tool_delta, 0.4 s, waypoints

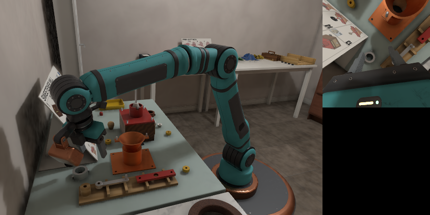R -202 414 596, 9 95 29, 95 0 -32, 68. Base. Camera 506, 2 39 92, 100 -4 0

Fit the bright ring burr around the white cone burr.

R463461531500515499500 B500500500
